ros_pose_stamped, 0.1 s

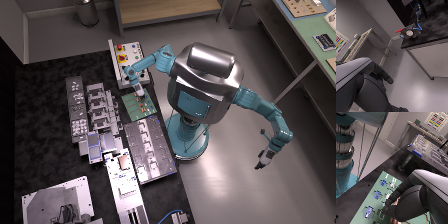R 106 -370 226, -16 14 -98, 69 73 -1, 0, tips 15 39 124, 17 54 126, 6 44 69. L 265 465 424, 0 0 -100, -100 -1 0, 39, tips 15 -10 124, 15 -84 125, 6 -44 74. Base. Camera 798 84 1634, -42 -15 -89, -45 89 6
right_pose: {position: {x: 0.1059, y: -0.3698, z: 0.2260}, orientation: {x: -0.367, y: -0.924, z: -0.037, w: 0.101}}
right_gripper: {position: 0.0000}
right_thumb: {thumb_x: 0.0152, thumb_y: 0.0386, thumb_z: 0.1242}
right_index: {index_x: 0.0169, index_y: 0.0535, index_z: 0.1255}
right_middle: {middle_x: 0.0065, middle_y: 0.0439, middle_z: 0.0693}
left_pose: {position: {x: 0.2650, y: 0.4653, z: 0.4244}, orientation: {x: -0.710, y: 0.704, z: -0.002, w: 0.001}}
left_gripper: {position: 0.0390}
left_thumb: {thumb_x: 0.0151, thumb_y: -0.0098, thumb_z: 0.1241}
left_index: {index_x: 0.0148, index_y: -0.0840, index_z: 0.1253}
left_middle: {middle_x: 0.0061, middle_y: -0.0438, middle_z: 0.0741}
base: {forward: 0.0000, left: 0.0000, turn_left: 0.000}

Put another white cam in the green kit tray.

right_pose: {position: {x: 0.1067, y: -0.3707, z: 0.2210}, orientation: {x: -0.372, y: -0.918, z: -0.027, w: 0.138}}
right_thumb: {thumb_x: 0.0159, thumb_y: 0.0424, thumb_z: 0.1232}
right_index: {index_x: 0.0173, index_y: 0.0499, index_z: 0.1246}
right_middle: {middle_x: 0.0064, middle_y: 0.0439, middle_z: 0.0692}
left_pose: {position: {x: 0.2651, y: 0.4652, z: 0.4244}, orientation: {x: -0.710, y: 0.704, z: -0.001, w: 0.000}}
left_gripper: {position: 0.0392}
left_thumb: {thumb_x: 0.0144, thumb_y: -0.0093, thumb_z: 0.1241}
left_index: {index_x: 0.0149, index_y: -0.0834, index_z: 0.1253}
left_middle: {middle_x: 0.0061, middle_y: -0.0438, middle_z: 0.0742}
base: {forward: -0.0001, left: -0.0001, turn_left: 0.000}
